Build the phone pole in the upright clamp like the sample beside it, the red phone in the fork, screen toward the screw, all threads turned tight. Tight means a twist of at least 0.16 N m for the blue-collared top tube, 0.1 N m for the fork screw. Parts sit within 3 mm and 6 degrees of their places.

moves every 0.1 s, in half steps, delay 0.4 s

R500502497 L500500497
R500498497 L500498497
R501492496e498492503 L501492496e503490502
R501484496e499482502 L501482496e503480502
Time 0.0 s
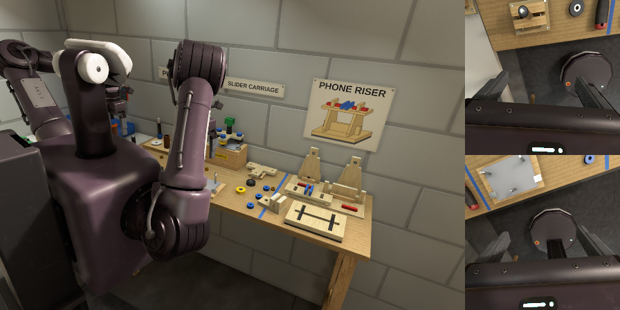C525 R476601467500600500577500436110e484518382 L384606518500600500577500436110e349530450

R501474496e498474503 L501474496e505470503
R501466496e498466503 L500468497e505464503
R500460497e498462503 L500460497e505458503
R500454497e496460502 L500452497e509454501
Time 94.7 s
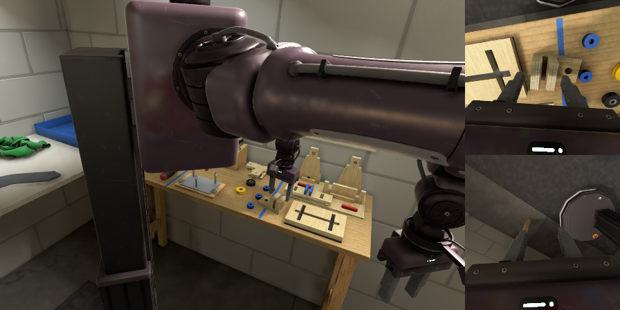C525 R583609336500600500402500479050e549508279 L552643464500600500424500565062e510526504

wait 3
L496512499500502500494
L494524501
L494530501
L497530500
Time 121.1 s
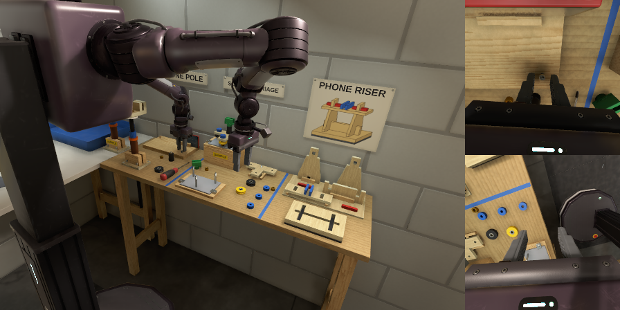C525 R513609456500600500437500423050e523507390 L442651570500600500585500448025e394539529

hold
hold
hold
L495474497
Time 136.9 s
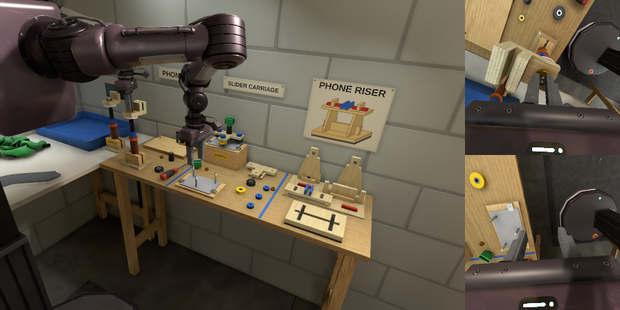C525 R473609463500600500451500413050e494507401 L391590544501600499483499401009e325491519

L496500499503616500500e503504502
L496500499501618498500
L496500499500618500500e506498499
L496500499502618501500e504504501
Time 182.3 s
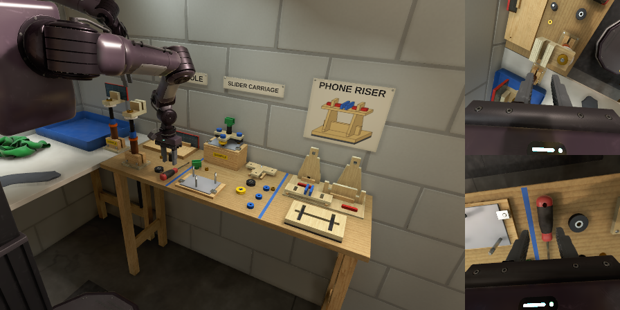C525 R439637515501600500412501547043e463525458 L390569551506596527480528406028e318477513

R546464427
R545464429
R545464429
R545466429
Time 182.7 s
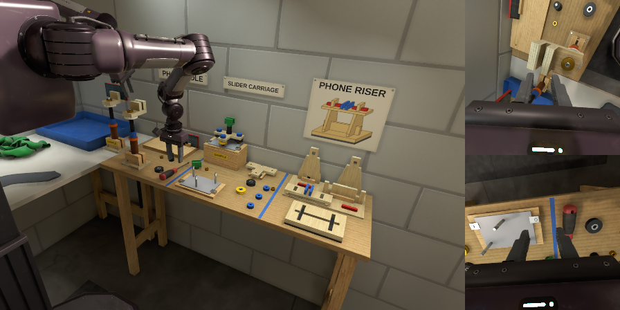C525 R448629501501600500412500548043e474519448 L390575552509594532474534410028e317480514

R545466429e536486418
R547464430e531490414
R547464430
R544466433
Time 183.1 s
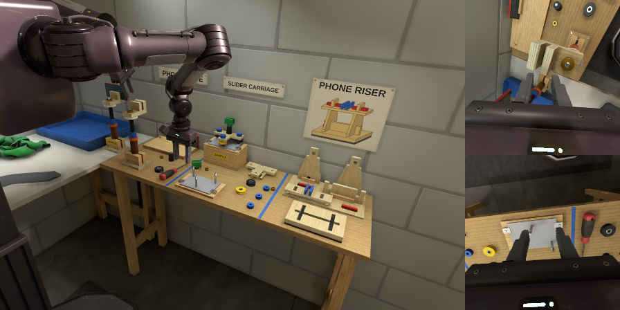C525 R460620484500600501412500548043e488511428 L390575552509594532474534409028e317480515

R533472443
R524478458
R512490479
hold
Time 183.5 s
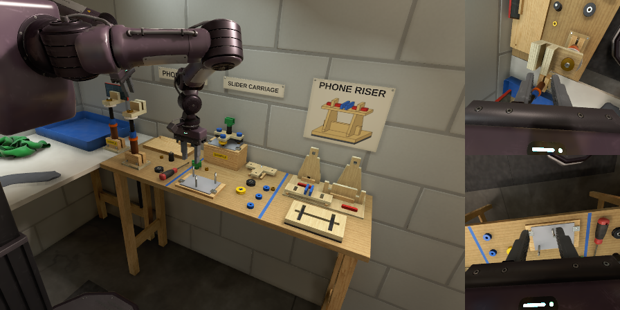C525 R469613470500600500412500547043e493510412 L390575552509594532474534409028e317480515

hold
hold
R497500498
L497500498
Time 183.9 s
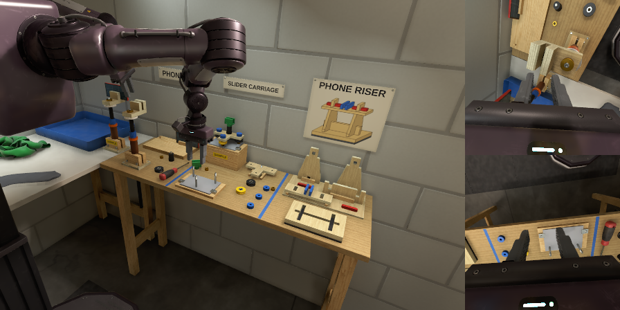C525 R473609463500600500412500547043e494509399 L390575552509594532474534409028e317480515

L496500499
hold
hold
hold
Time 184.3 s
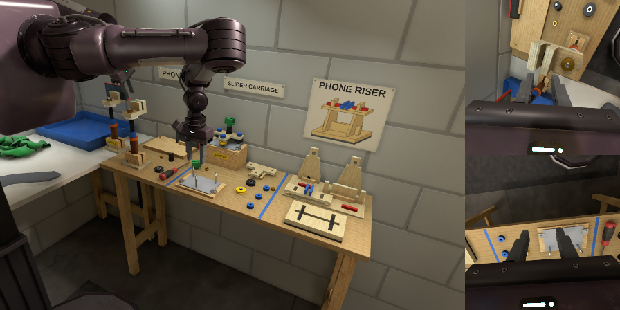C525 R473609463500600500412500547043e494509399 L390575552509594532474534409028e317480515

B502500499
B508498496
L497502500 B517495490
B525492485
B532491482
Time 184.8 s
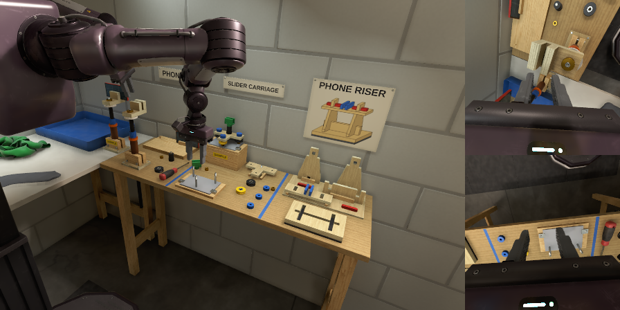C525 R473609463500600500412500548043e494509399 L390575552509594532474534409028e317480515

B538489479
B542488476
B543487475
B542488476
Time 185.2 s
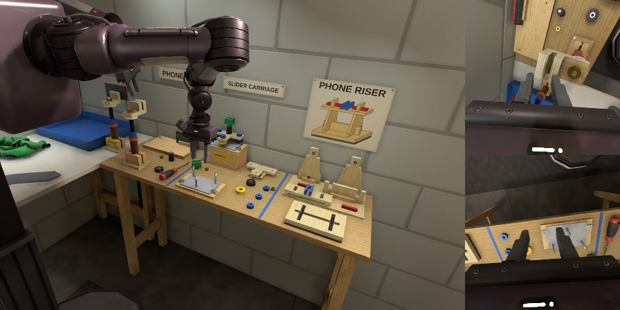C525 R480608465501600500414501550043e501509402 L400575558510594532471534410028e329480524

R496500495 B539488478
B535489480
B530491483
B523494486
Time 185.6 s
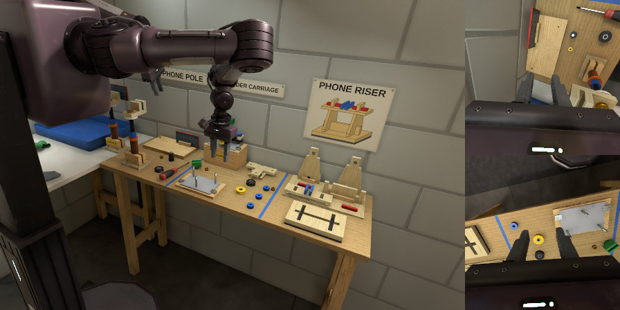C525 R498609471500600500418500557043e514509406 L425576569512594531465533413028e351480541

B515496491
hold
hold
hold
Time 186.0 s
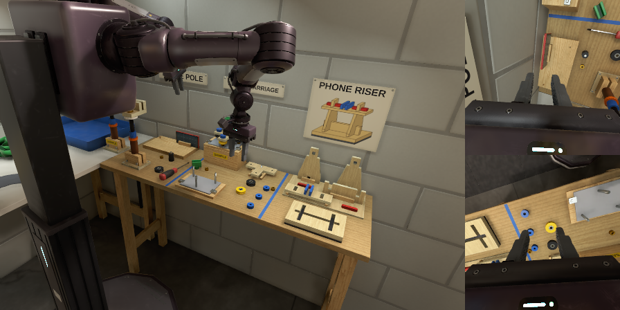C525 R513609474500600500421500561043e523509407 L446575576514594530460534415028e368480551

hold
hold
hold
hold
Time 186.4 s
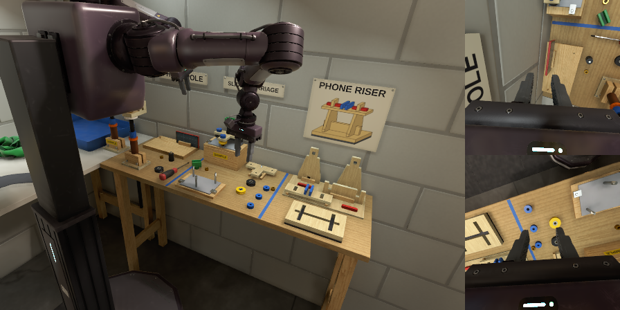C525 R515609474500600500422500562043e524509407 L449575577514594530459534415028e369480552

hold
hold
L494524505
L492552514e505544521
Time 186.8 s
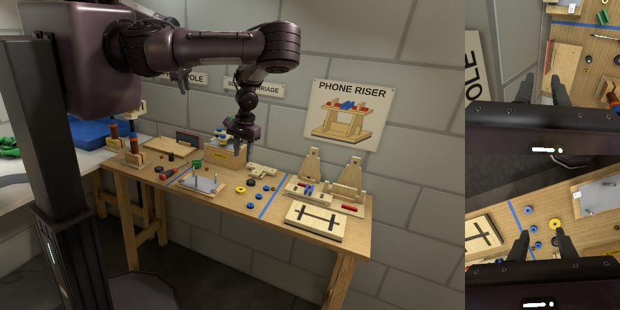C525 R515609474500600500422500562043e524509408 L449575577514594530459534415028e370480552

L493578524e501568530
L491592533e498584530
L490598532e500584524
L488598531e510566514
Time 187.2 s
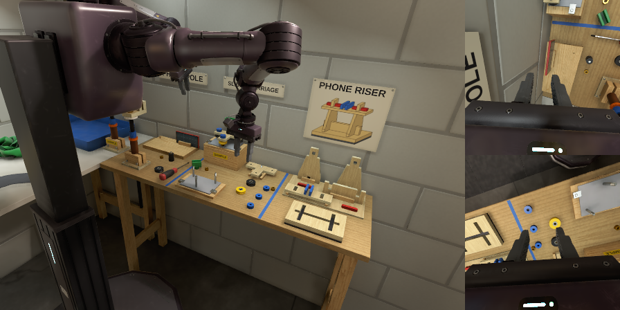C525 R515609473500600500422500562043e524509408 L448579577514594531459534415028e370484554

L490596528e510566510
L490596528e507572507
L489594529e513560502
L492590529501502498500e513560499
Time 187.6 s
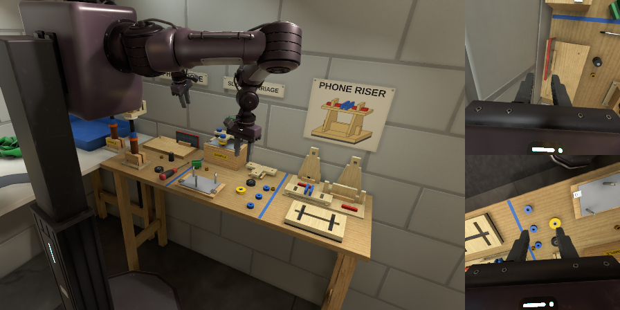C525 R515609474500600500422500562043e524509408 L447599584514594530459533415028e371501559

L494574523e507560497
L494552515501500498500e510540497
L494526508
hold
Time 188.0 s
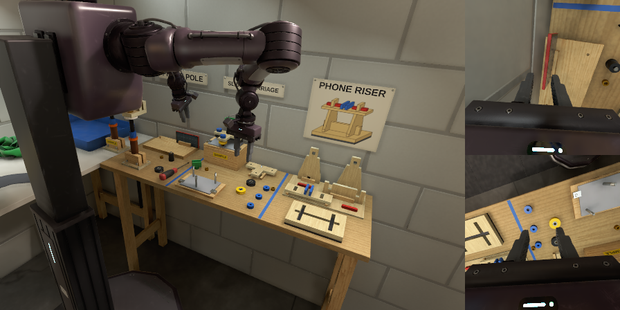C525 R515609474500600500422500562043e524509408 L445620591514594530458533415028e373516560

hold
hold
hold
hold
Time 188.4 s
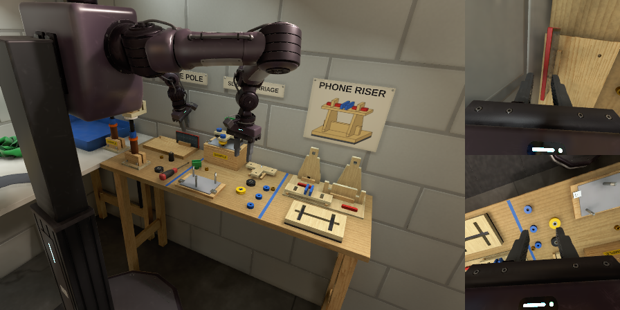C525 R515609474500600500422500562043e524509407 L445630594515594530458534416028e373521560

L500502500
hold
L500500497
L500500497
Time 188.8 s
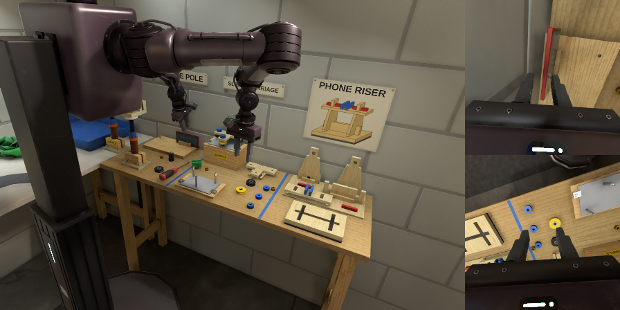C525 R515609474500600500422500562043e524509407 L445629594515594531458534416028e373521560

hold
hold
L500518500
L502536504
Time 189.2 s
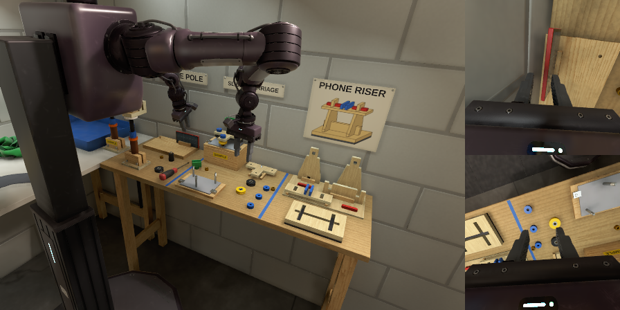C525 R515609474500600500422500562043e524509407 L445629594515594531458534416028e374521560

L502542504
L502538501
L498534499
L496530499500500500497
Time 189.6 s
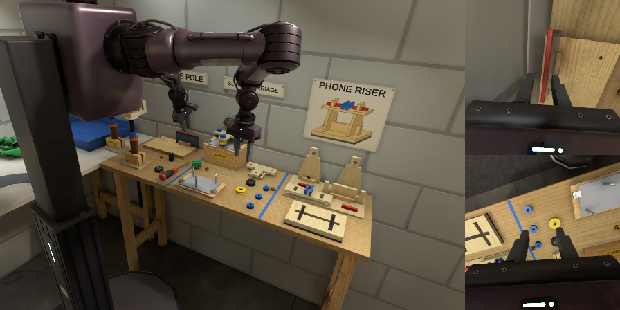C525 R515609474500600500422500562043e524509407 L446633595515594530458534416028e376524559

L496518499
L497510498
L498502499500500500497
hold
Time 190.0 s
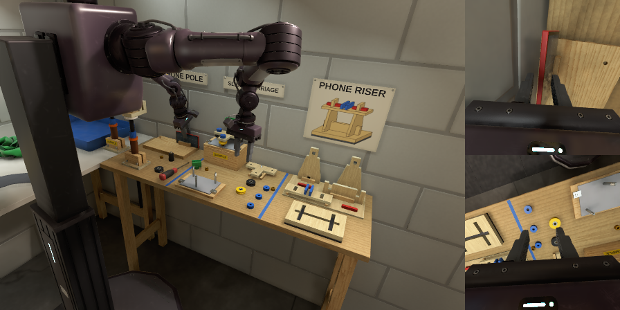C525 R515609474500600500422500562043e524509407 L446641595515594530458534416028e378529558

L500500500501500498497
hold
L496502499500500500497
hold
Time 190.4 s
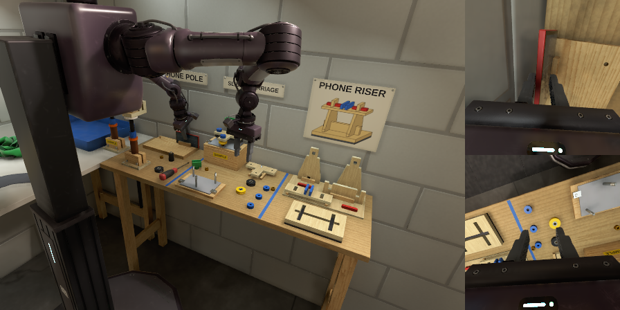C525 R515609474500600500422500562043e524509407 L446642595515594530458534416022e379530558

L498502499500500500497
hold
hold
L497492498
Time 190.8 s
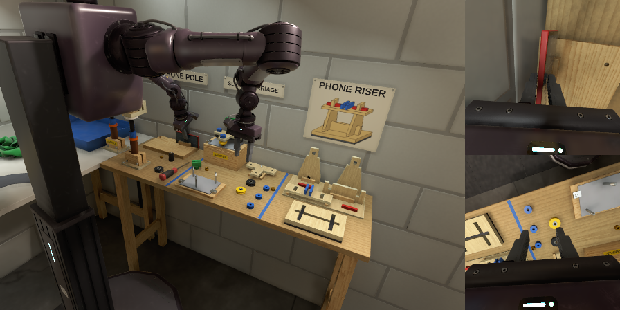C525 R515609474500600500422500562043e524509407 L446642595515594530458534416016e378530558

L495484494
L494478491501500498497
L493478485
L490478486500500500497
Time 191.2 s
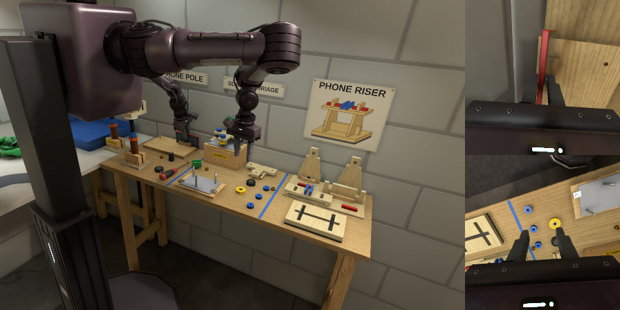C525 R515609474500600500422500562043e524509407 L446641594515594530458534416014e378530558

L490482486
L494488491
hold
L498500499501500498497
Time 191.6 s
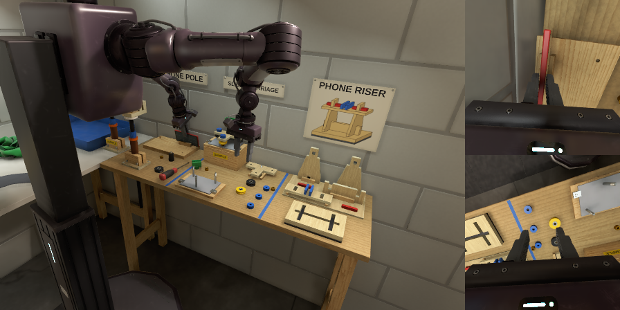C525 R515609474500600500422500562043e524509407 L445637592515594530458534416010e376527559

hold
hold
L497474498e506478502
L492446494499500502500e489464505
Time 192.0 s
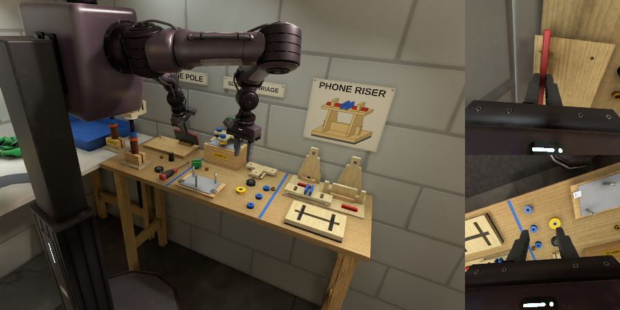C525 R515609474500600500422500562043e524509407 L444635591516594530458534416009e373525560

L477424484496500502500e468456507
L459418469493500503500e450448509
L449416462492500504500e446446504
L444416458489500505500e444452500
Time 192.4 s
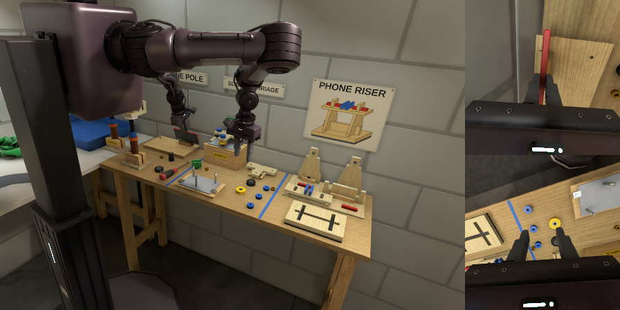C525 R515609474500600500422500562043e524509407 L444631591516594530458534416008e373523560

L445414459489500505500e445454495
L445416459489500505500e447460492
L444416458488500506500e449462489
L444416458488500506500e449464486
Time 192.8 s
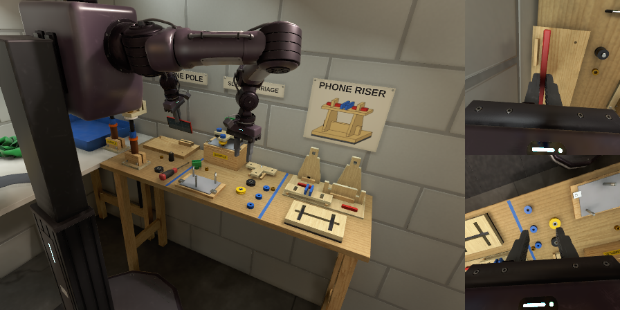C525 R515609474500600500422500562043e524509407 L434611583512596524457527414008e359510561

L445416457489500505500e451464483
L447416458489500505500e454452478
L444416458489500505500e460438470
L443418455488500506500e461436465
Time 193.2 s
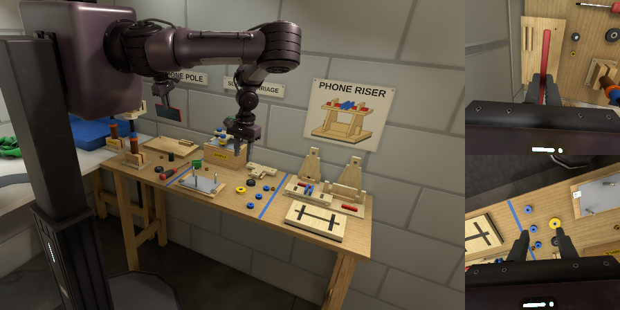C525 R515609474500600500422500562043e524509408 L422592575508598517456519412008e346502559

L437432451488500506500e455450463
L434450449488500506500e454472468
L439474455488500506500e460492477
L450494463489500505500e474498482
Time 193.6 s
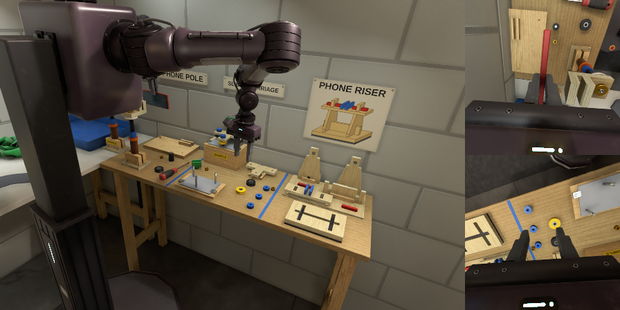C525 R515609474500600500422500562043e524509408 L411575567506599510456511411008e337493555

L472502478
hold
L500500497499500502500
hold
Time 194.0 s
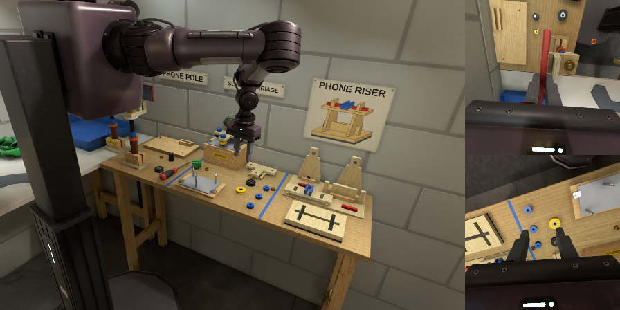C525 R515609474500600500422500562043e524509408 L398566557501600502455502411008e326488548

hold
hold
hold
L497502498
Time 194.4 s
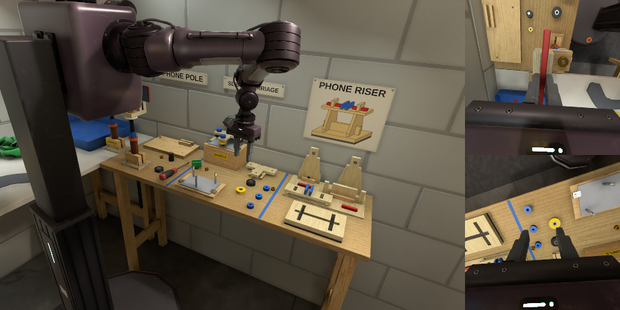C525 R515609474500600500422500562043e524509408 L396566556500600500455500411008e324488546

L497502498
hold
hold
L498510496497498493500
L498520496495496489500
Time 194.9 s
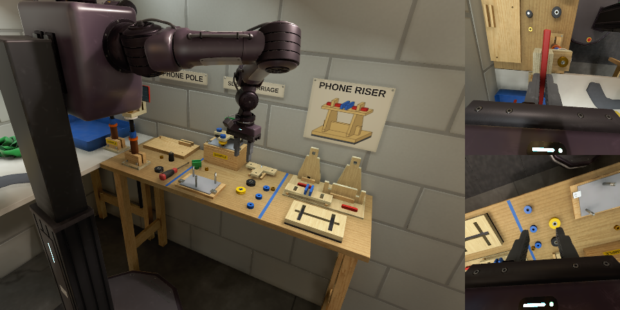C525 R515609474500600500422500562043e524509408 L396567556500600500455500410008e324488546

L497522498
L496518499
L498518499
L500522497
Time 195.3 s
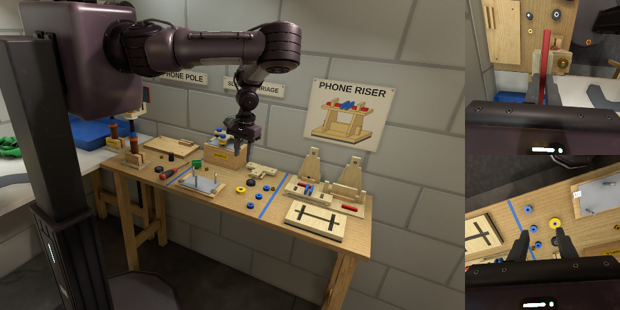C525 R515609474500600500422500562043e524509408 L396569555504600498457500410008e321491546

L500532497
L500542497
L498536499
L498524499
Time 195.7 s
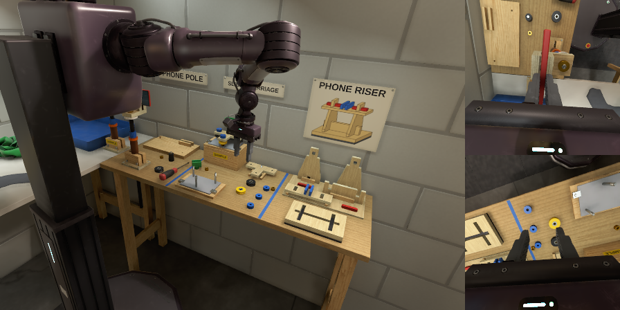C525 R515609474500600500422500562043e524509408 L396573556505600498457500410008e321493547

L497524498
L496524499498500499500
hold
hold
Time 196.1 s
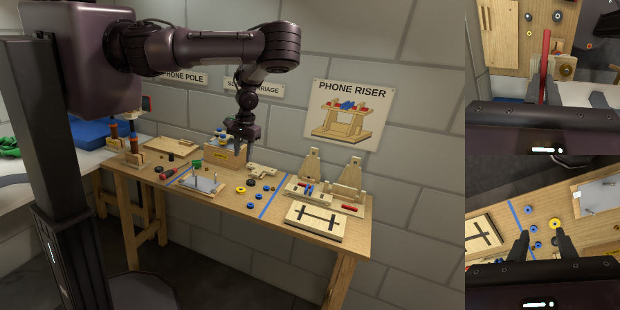C525 R515609474500600500422500562043e524509408 L396578555505600498457501410009e321494548

L496504499e504490498
L496486499
L497464498
L496448495
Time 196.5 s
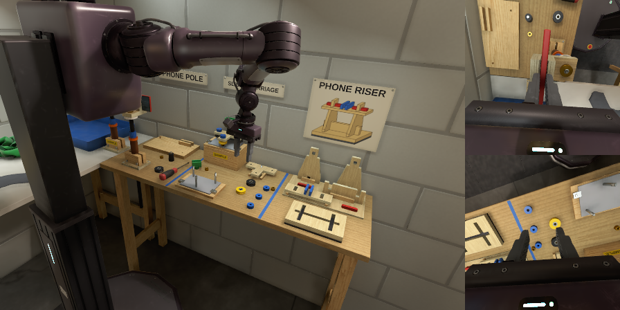C525 R515609474500600500422500562043e524509408 L396578556506600498457501410008e321495547

L499450494501502498500
L501460496500504500500
L500478497
L500492500
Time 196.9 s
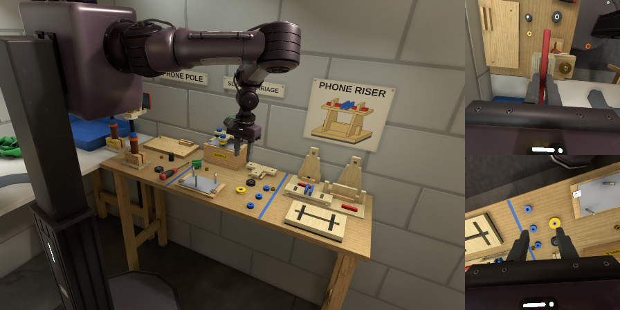C525 R515609474500600500422500562043e524509408 L396572556505600497457500410008e320493546

hold
R498502499
L497504498
L497514498501496498500
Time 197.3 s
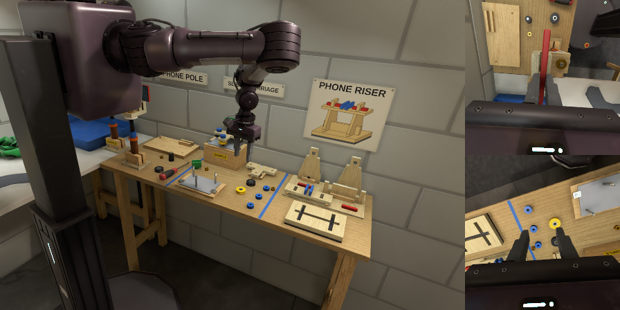C525 R515609474500600500422500562043e524509408 L396566555505600497455499410008e320491546

L497524498501494498500
L496524499
L497520500502498501500
L498518499
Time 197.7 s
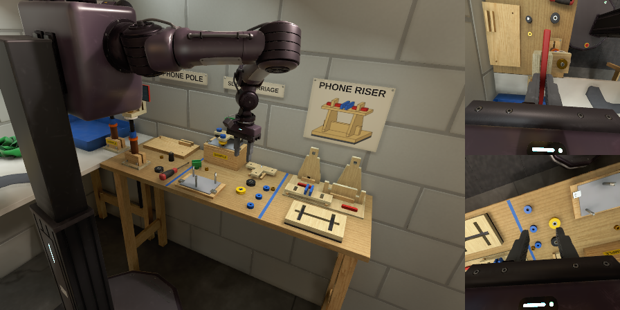C525 R515609474500600500422500562043e524509408 L396567556505600497456500410008e320491546

L500520497500500500500
L500532497
L498542496e508502506
L497538498
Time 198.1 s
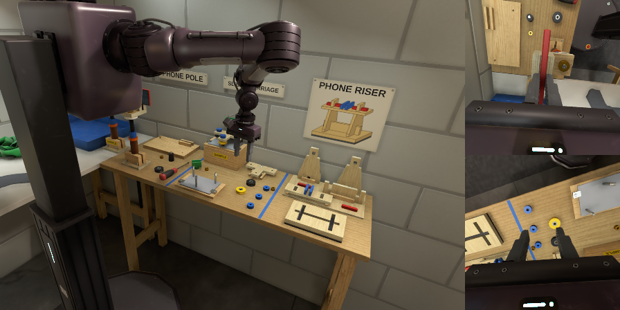C525 R515609474500600500422500562043e524509408 L396572556505600498458500409008e320493546

L498524499
L498524499
hold
hold
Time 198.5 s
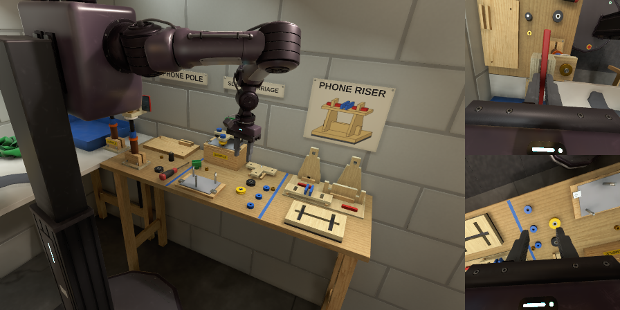C525 R515609474500600500422500562043e524509408 L396578556506600498458500409009e321494547

hold
L497506498
L497486498
L498464499
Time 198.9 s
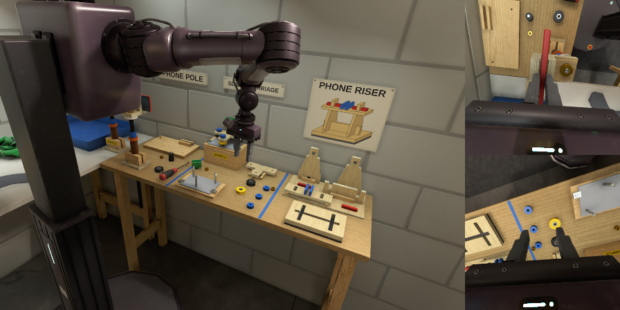C525 R515609474500600500422500562043e524509408 L396578556506600498458501409008e321494547

L498450496
L498450496501502498500
L498460496501504498500
L500478497
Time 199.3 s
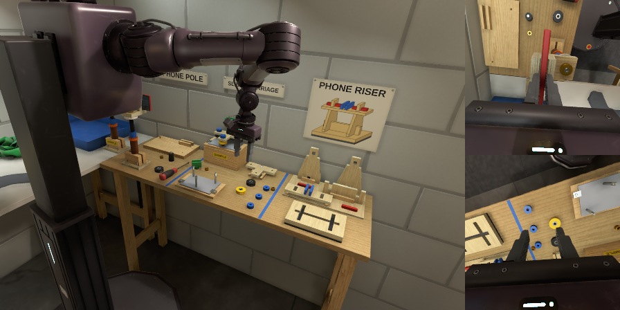C525 R515609474500600500422500562043e524509408 L396575556505600497458499409008e320494547

L500494500500502500500
L500500500e506486499
hold
hold
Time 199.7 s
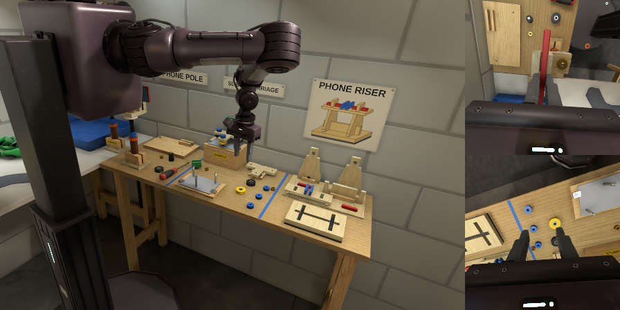C525 R515609474501600500422500562043e524509408 L396567555506600497456500410008e319492545

hold
hold
L498512499499498502500
L500524500499494502500
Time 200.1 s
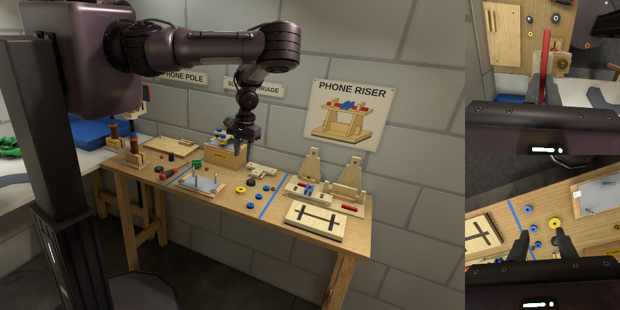C525 R515609474500600500422500562043e524509408 L396567556506600497456500410008e320491545

L500524500499496502500
L500518497
L498516496
L497520498
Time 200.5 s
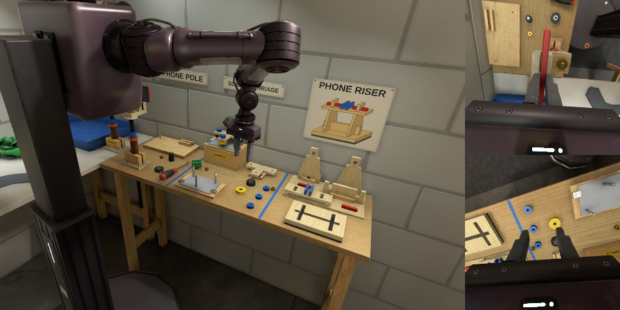C525 R515609474500600500422500562043e524509408 L396569556505600497458499409008e320491546

L497532498
L498542499
L500538497
L500524497
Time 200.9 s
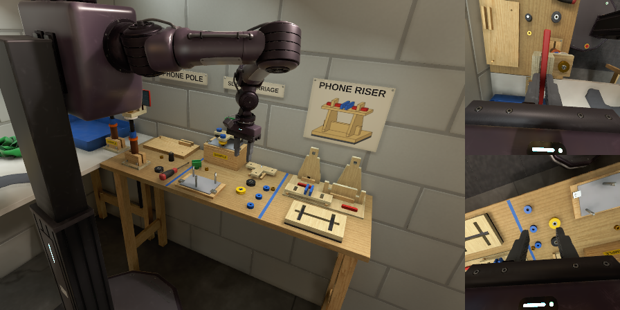C525 R515609474500600500422500562043e524509408 L396573556504600497458499409008e321493547

L500522497
hold
L498522499
hold
